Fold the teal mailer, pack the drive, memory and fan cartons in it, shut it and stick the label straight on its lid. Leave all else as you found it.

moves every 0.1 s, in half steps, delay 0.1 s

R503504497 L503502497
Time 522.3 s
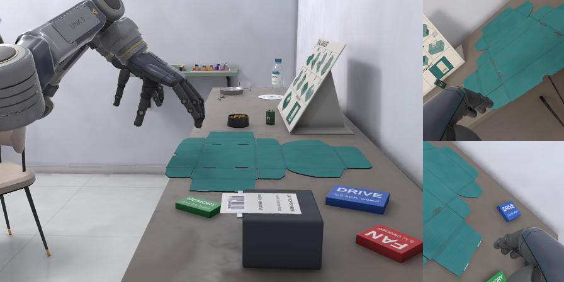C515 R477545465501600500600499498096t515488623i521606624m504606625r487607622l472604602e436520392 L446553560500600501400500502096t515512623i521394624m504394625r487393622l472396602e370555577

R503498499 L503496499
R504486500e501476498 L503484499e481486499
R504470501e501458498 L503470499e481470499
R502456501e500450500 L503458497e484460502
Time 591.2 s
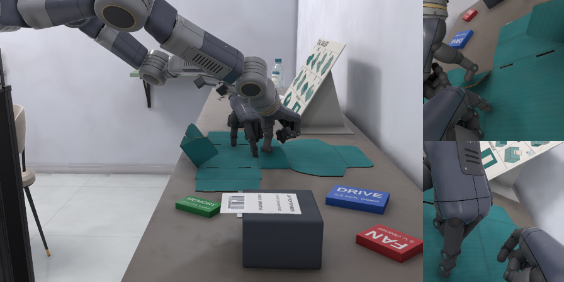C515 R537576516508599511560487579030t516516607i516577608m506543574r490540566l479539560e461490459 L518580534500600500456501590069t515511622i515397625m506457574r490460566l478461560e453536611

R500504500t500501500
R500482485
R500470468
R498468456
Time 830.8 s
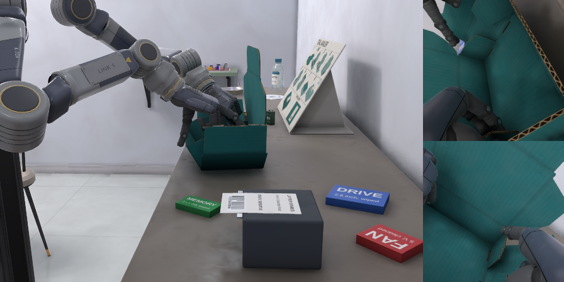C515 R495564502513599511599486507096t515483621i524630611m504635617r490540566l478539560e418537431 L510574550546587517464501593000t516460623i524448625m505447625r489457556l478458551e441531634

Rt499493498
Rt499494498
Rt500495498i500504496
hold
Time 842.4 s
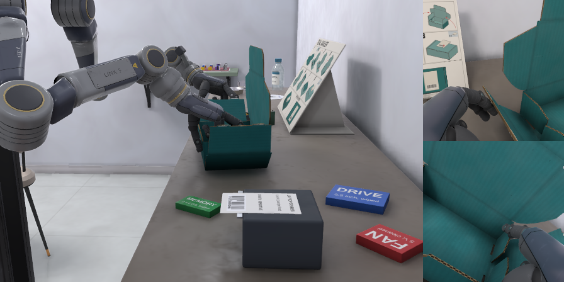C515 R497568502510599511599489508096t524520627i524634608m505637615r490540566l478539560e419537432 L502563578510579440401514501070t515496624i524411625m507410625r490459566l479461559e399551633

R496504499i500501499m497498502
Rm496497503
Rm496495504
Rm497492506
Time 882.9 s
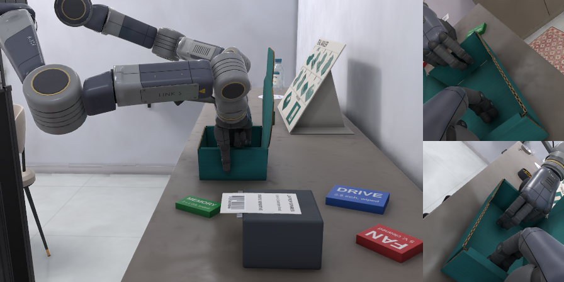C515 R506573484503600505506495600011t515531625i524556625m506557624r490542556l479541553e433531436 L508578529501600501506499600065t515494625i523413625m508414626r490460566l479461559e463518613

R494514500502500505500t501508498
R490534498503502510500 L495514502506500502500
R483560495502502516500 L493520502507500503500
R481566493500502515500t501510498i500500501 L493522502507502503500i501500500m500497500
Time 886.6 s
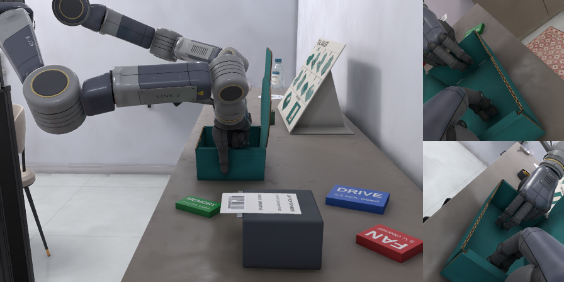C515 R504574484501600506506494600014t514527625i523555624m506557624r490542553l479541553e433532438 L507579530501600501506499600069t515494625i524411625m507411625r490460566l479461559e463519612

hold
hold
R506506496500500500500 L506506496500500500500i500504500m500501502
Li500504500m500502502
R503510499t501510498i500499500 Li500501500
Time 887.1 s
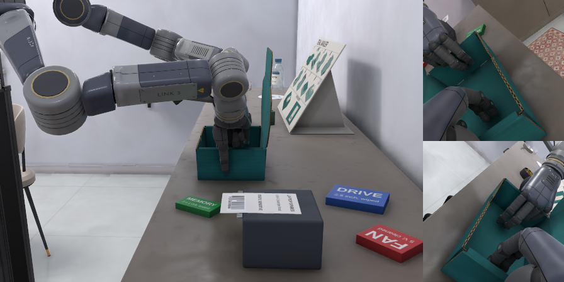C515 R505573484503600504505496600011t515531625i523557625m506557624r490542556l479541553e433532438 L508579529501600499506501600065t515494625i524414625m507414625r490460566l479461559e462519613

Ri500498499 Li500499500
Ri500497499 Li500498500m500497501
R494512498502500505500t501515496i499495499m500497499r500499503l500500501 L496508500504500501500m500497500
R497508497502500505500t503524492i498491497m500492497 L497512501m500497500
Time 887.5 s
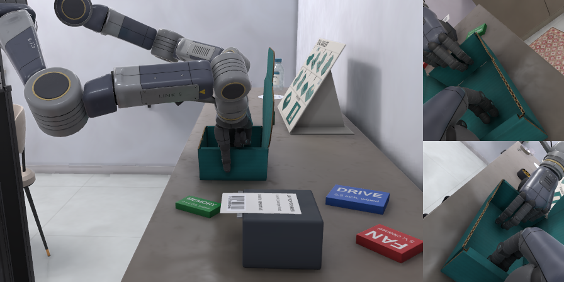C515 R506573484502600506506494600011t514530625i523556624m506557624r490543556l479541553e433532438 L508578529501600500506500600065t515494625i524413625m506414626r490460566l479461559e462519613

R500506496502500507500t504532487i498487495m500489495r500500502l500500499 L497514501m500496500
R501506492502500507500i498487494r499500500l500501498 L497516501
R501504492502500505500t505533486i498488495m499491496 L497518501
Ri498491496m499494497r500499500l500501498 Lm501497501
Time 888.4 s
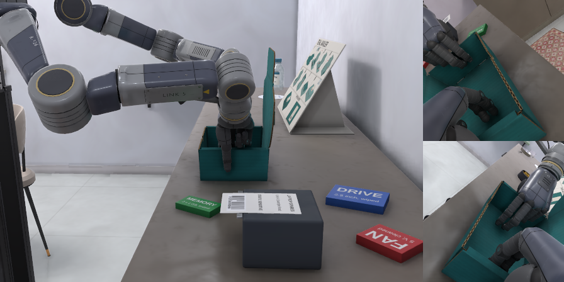C515 R506573482499600506505494600004t514533625i523551624m506552623r490544556l478542551e434531438 L508579529501600499506501600068t515494625i524411625m506412625r490460566l479461559e462520613

hold
Li499503500
hold
Li499504500
R498504499503502503500t505530488i498492497m499496498r500499499
R498512499t505528489i498493497m499497498
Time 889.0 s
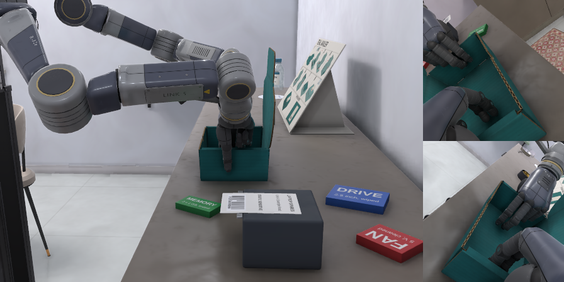C515 R506573482499600506505494600004t514533625i523552624m506552623r490544556l478542551e434531438 L508579529501600499506501600067t515494625i523412626m506412625r490460566l479461559e462520613

R498522499502502505500t505526490i499494497m500498499
R498528499t505526490 Lm501499502
R498536499502502507500t503525491i499496498m500497498r500499500
R499544497t503524491 Li501502499m501500501
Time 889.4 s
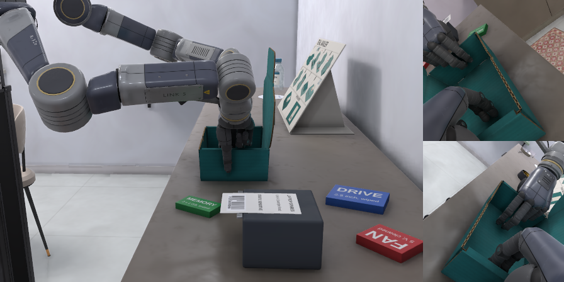C515 R506573482499600506505494600005t514532625i523551623m506552623r490544555l478542551e435531439 L508579529501600499505501600067t515494625i523414626m506411626r490460566l479461559e462520613

R499550497503502510500t503524492m500498499 Li501500499
R497558497i499497499 Li501498500m502501501
R497562497t503524492
R498560495504504512500 Li500498500
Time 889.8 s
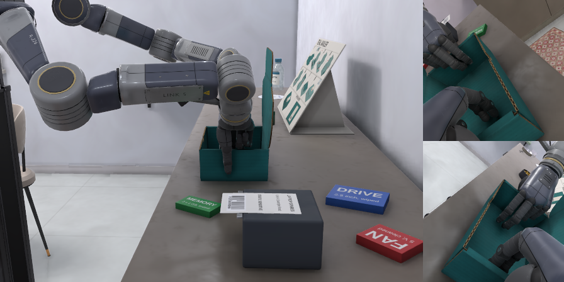C515 R506574483500600506504494600005t514530625i522550623m506551622r490544554l478542551e436531440 L507579529501600499505501600067t515494625i524414625m506411626r490459566l479461559e462520612

Lm501502501
hold
Lm501503501
R496552494t501514497i500499500r500500501e500504504 Lr499501500
R495538496504502510500t500501500i500499500 Lm500503501
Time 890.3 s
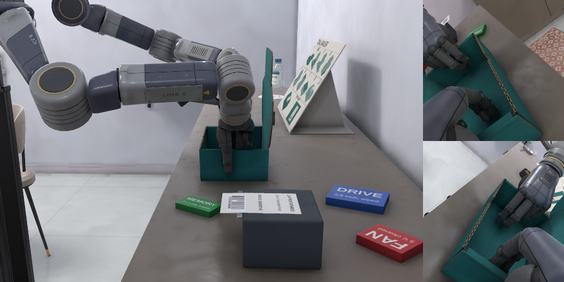C515 R506574483500600505504495600005t515530625i522550623m506550622r490543554l478542551e436531440 L507579529501600499506501600067t515494625i524412625m507411625r490459566l479461559e462520612

R494522498505502509500t500499500i500501500m500502500 Lr500501500
R494506500504502506500t500498499i500503500m500503500r500500501 Lm500503501
R494496500t500498499i500505500m500505500 Lm499503501
R496494499501500503500t500495499i500510501m500509501r500499502l500499501 Lr500499500
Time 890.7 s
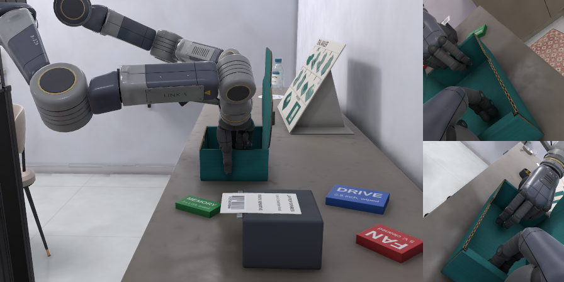C515 R506574483499600505504495600010t514527625i522551623m506552622r490543554l478542551e435531439 L508579529501600498506502600067t515494625i524413625m508412625r490460566l479461559e462520613

R496494499499500497500t501490500i501516502m500518503r500498504l500499502
R499494497497500497500t501484499i501520502m500525503r500498508l501498505 Lm498502502
R499496497496500499500t501480500i501524502m500527503r500499505l501499503
R501496498496500499500t500486500i501522501m500519501l501498504 Li500500501
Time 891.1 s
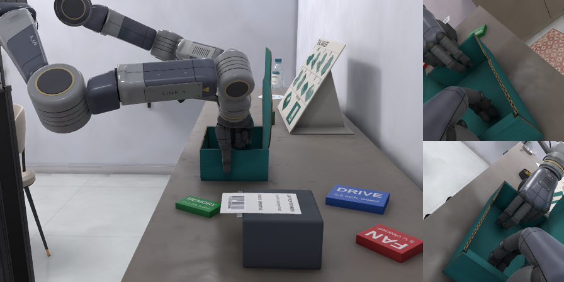C515 R506572482500600504505496600038t515516625i523568625m506571624r490541559l478541553e434530438 L508579528501600499506501600066t515494625i524413625m507413625r490460566l479461559e462520613

R501498496497502497500i501514500r500500502l501499503
R501498496497502497500l501499503 Lm499501502
R499494497497500497500r500500502 L498508506
R498486499498500493500m500501500r500500502l500500502 L499492502i500500499m499500501
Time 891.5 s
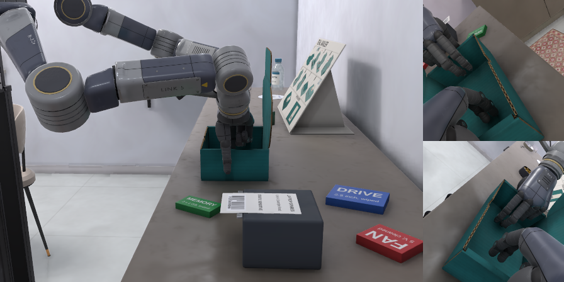C515 R506571481502600502505498600072t515502625i524590626m506590625r490541563l479539558e434530437 L508579528501600499506501600066t515494625i524413626m506414625r490460566l479461559e462520613

R494478498499500491500 L500470500
R492472499500500489500i500501500r500500502 L497444497e514462503
R489466500499500487500 L495432502501500496500m501499499e512454513
R488464497499500487500r500499501 L494434509500500489500
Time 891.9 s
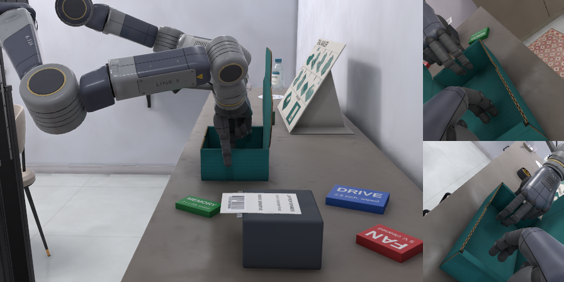C515 R506566481508600501505499600073t515502625i524590626m506591625r490541565l479539560e431530435 L508572528500600501506499600066t515494625i524413625m505414626r490460566l479461559e464516614

R490466498499500487500e489490485 L492444514500500483500
R492468499499500487500e491490486 L492456520499498476500
R492470499500500489500e492492488 L489466522498498473500
R492474499499500491500 L488474519499500476500
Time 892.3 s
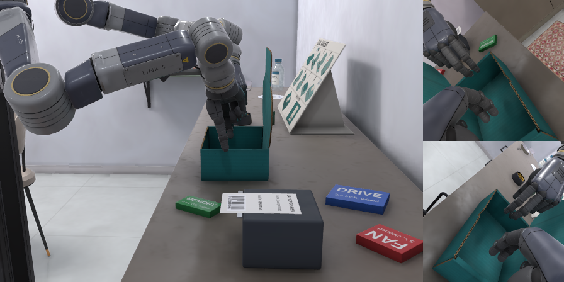C515 R505558480519598500505499600073t515502625i524591626m506591625r490540566l479539560e427530431 L507559531513599501505498600067t515494625i524413625m506413626r490460566l479461559e463509621

R494482500500500494500 L493484512500500483500
L496494505
hold
hold
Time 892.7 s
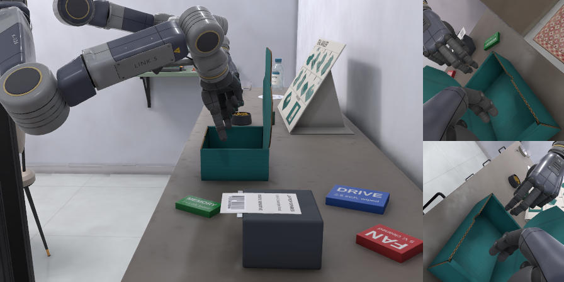C515 R504554480524597500505499600073t515502625i524591626m506591625r490540566l479539560e426529430 L506554534526597501505498600067t515494625i524413625m506413626r490460566l479461559e460507627

hold
L497502501
hold
R497502501
R497504501
hold
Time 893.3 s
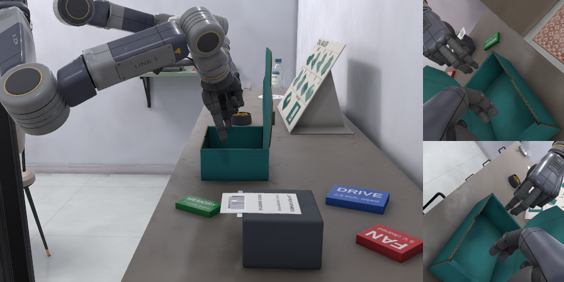C515 R504554480523597500505499600073t515502625i524591626m506591625r490540566l479539560e426529430 L506554534526597501505498600067t515494625i524413625m506413626r490460566l479461559e460507627

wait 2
Li500499501
Lt500503500i499495501m500497500r500501504l500500501
Lt500510500i498492501m499491500r500500521l501503511
Lt500515499i498486499m498486500r497477548l499493536
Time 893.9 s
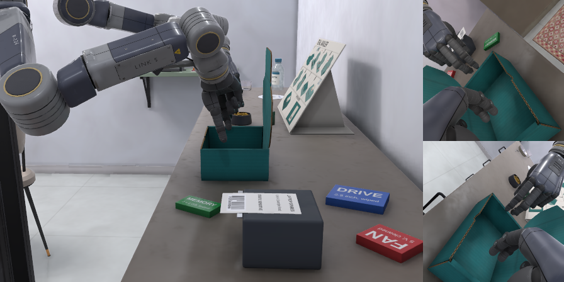C515 R504554480523597500505499600073t515502625i524591626m506591625r490540566l479539560e426530430 L506554534525597501505498600071t515496625i523409626m506411626r490461569l479461561e460507627

Lt501514498i498488498m498485499r496445549l495462546
Li499492498r497437528l491435528
Lm499495500r501464507l494446505
Lr501485498l499473493
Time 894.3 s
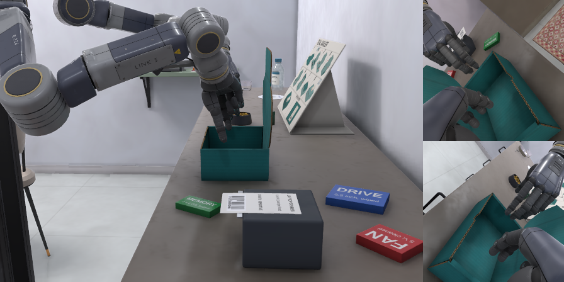C515 R504554480523597500505499600073t515502625i524591626m506591625r490540566l479539560e426530430 L506554534525597501505498600096t515511623i521395624m504395625r486404623l472411609e460507627

Lr501493499l500492496
Lr500494499
Ll500498499
hold
hold
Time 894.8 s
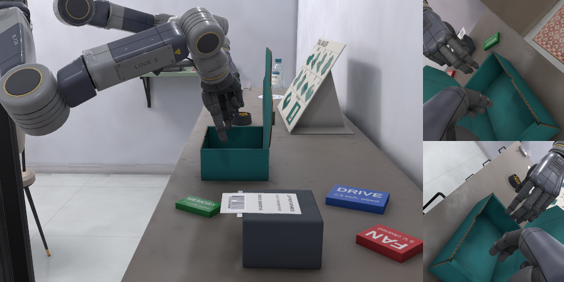C515 R504554480523597500505499600073t515502625i524591626m506591625r490540566l479539560e426530430 L506554534525597501505498600096t515512623i521394624m504393625r487393622l472396602e460507627

Rt500498500i499503500m500501500r500500502
Rt500493500i498508500m499506500r499500518l501498508
Rt500489499i498511499m499511500r497517545l500504531
Rt500489499i498510499m498513500r496548551l496531546
Rt500492499m499509500r498561533l490560533
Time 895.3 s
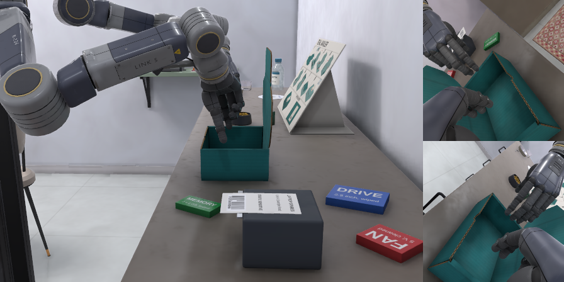C515 R504554480523597500505499600092t515493624i522601625m505599626r489547602l480538583e426530430 L506554534525597501505498600096t515512623i521394624m504393625r487393622l472396602e460507627

Rt500496499i499503499r500547509l492556510
Rr501521499l499531496
Rr500509498l501512495
Rl501505497
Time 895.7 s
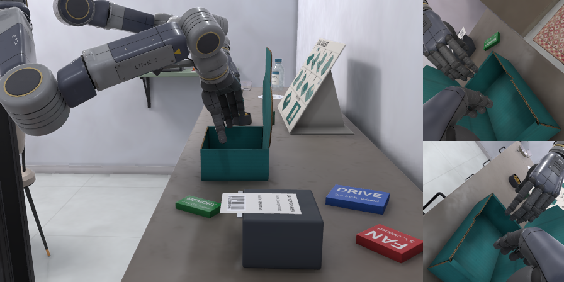C515 R504554480523597500505499600096t515488623i521605624m504606626r487604622l472600605e426530430 L506554534525597501505498600096t515512623i521394624m504393625r487393622l472396602e460507627

Rl500504498
hold
hold
hold
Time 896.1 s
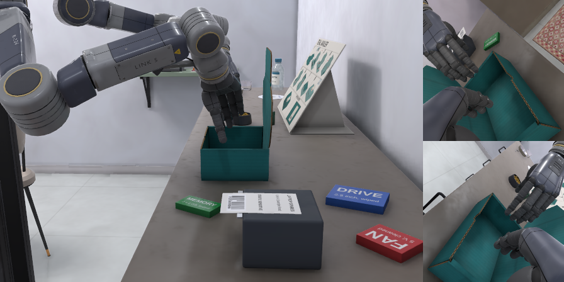C515 R504554480523597500505499600096t515488623i521605624m504606626r487607621l472604602e426530430 L506554534525597501505498600096t515512623i521394624m504393625r487393622l472396602e460507627

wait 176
R495500485499508502500t500501501i500499501m500499500r500498500l500499501 L491500518497488501500
R494498467500518504500 L485498537496474505500
R491496451502524505500 L479496552495462507500
R491496441503528508500 L473496562493454506500e459484555
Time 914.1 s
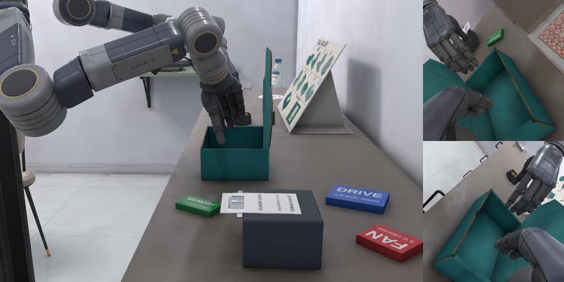C515 R503554476522598499512499599096t515488623i521605624m504605626r487605622l472603603e424530429 L505554538524597501495500600096t515512623i521394624m504393625r487393622l472396602e457507631

R493496437505532509500 L473496567493452506500
R500496435505532509500 L473496567494450509500
R509496435503532510500e493482484 L474496565494450509500
R517496436503532510500e501476486 L474496565493452508500
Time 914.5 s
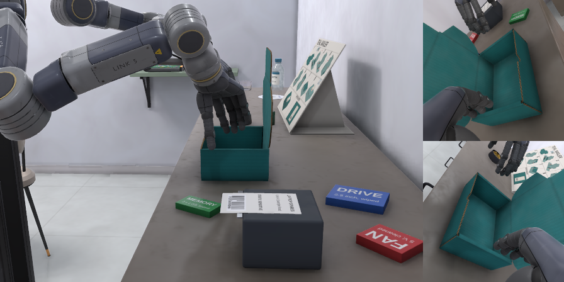C515 R502553462515599498534496594096t515489623i521604625m504605626r487605622l472602604e418530427 L499553552518598504460503591096t515512623i521394624m504393625r487393622l472396602e446505644

R527496438503530508500e513474490 L474496565493452508500
R536496441502528507500e522472494 L473496567494450509500
R542496443502526507500e531468497 L473496567494450509500
R545498447502524505500e535466499 L473496567494450509500
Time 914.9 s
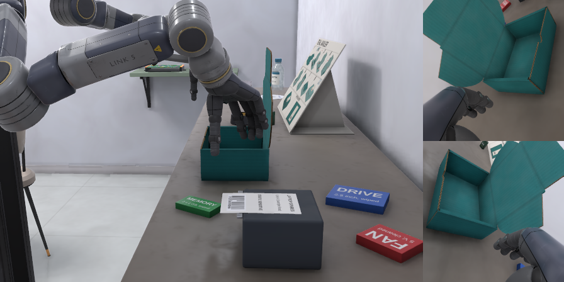C515 R508552448508600498555498583096t515489623i521604625m504605626r487605622l472602604e420526424 L493552566510599504429504570096t515512623i521394624m504393625r487393622l472396602e433507652

R547498448502524505500 L473496567494452510500
R545496447502524505500 L474496565494454509500
R537496456500520504500 L479498554495460507500
R526498467500516504500 L484500541496468505500
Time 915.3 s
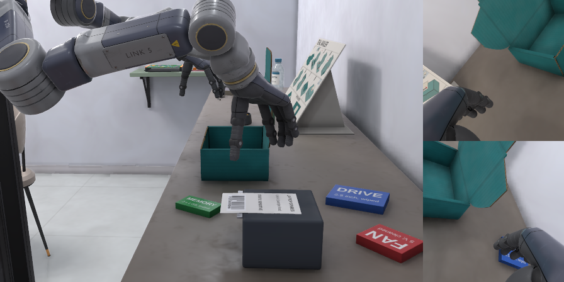C515 R519551436502600500570499571096t515489623i521604625m504605626r487605622l472602604e427519425 L488550581503600501408502539096t515512623i521394624m504393625r487393622l472396602e420509657

R514500482 L489500523499482504500
R504500495
R500500500499502497500
hold
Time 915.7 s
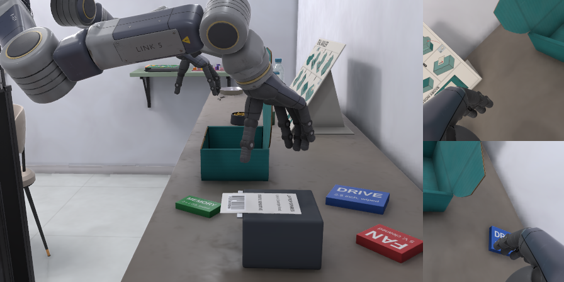C515 R522551432500600500575500566096t515489623i521604625m504605626r487605622l472602604e431515426 L485550587500600499403500524096t515512623i521394624m504393625r487393622l472396602e415510658

R496502500500500500500
hold
hold
hold
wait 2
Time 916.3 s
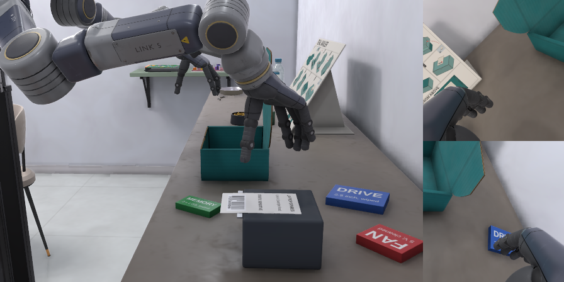C515 R523551431500600500575500566096t515489623i521604625m504605626r487605622l472602604e431516426 L485550586500600500403500524096t515512623i521394624m504393625r487393622l472396602e416510658

B502494507
B505483520
B509469536
B513458549
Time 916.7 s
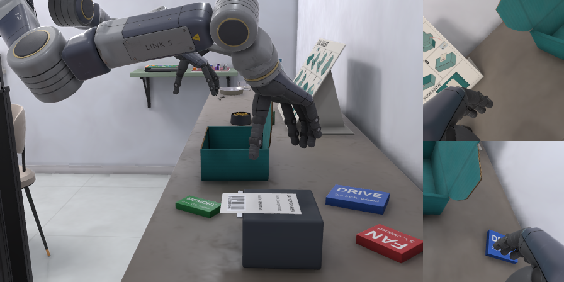C515 R528550434501600499573500569096t515489623i521604625m504605626r487605622l472602604e435516424 L484550588500600499402500520096t515512623i521394624m504393625r487393622l472396602e413510656

B516449558
B517445563
B518446563
B517451559
